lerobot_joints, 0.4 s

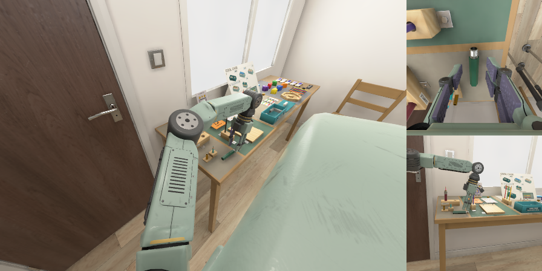R joints 42 105 105 60 70 99 -2, 445 -564 54, 4 24 -97, -99 14 -1, 42. Torso joints 612. Base. Camera 213 -64 552, 52 -58 -63, -75 -67 0
{"j1.pos": 42.5, "j2.pos": 104.6, "j3.pos": 104.8, "j4.pos": 59.7, "j5.pos": 69.9, "j6.pos": 99.0, "j7.pos": -1.7, "grip.pos": 35, "t1.pos": 611.9, "forward.pos": 0.0, "left.pos": 0.0, "turn_left.pos": 0.0}

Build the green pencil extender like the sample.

{"j1.pos": 42.3, "j2.pos": 102.1, "j3.pos": 106.0, "j4.pos": 60.4, "j5.pos": 71.3, "j6.pos": 96.5, "j7.pos": -2.0, "grip.pos": 35, "t1.pos": 612.0, "forward.pos": 0.0, "left.pos": 0.0, "turn_left.pos": 0.0}
